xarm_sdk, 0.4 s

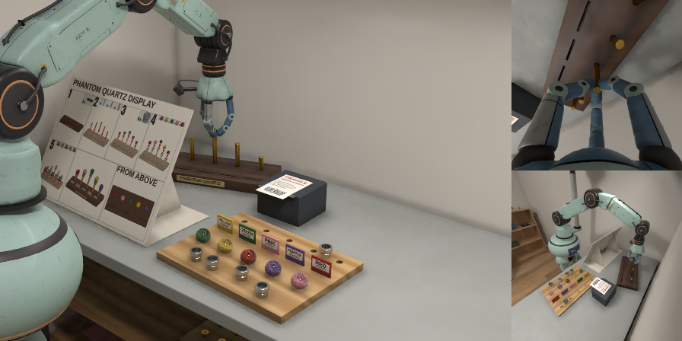R 630 106 116, 0 0 -100, 94 34 0, 6, tips 0 -11 145, 10 6 145, -9 5 146. Base. Camera -584 -999 683, 72 58 -38, 63 -78 1
arm.set_servo_cartesian([629.5, 106.0, 115.7, -179.9, 0.2, 110.0])
arm.set_gripper_position(36)
arm.move_thumb(0.0, -10.8, 145.4)
arm.move_index(10.3, 5.6, 145.4)
arm.move_middle(-9.2, 5.0, 145.6)
base.move(0.0, 0.0, 0.0)

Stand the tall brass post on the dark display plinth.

arm.set_servo_cartesian([629.6, 106.0, 114.7, -180.0, 0.2, 109.9])
arm.set_gripper_position(80)
arm.move_thumb(0.0, -15.7, 145.7)
arm.move_index(13.9, 8.1, 145.7)
arm.move_middle(-12.7, 7.4, 146.0)
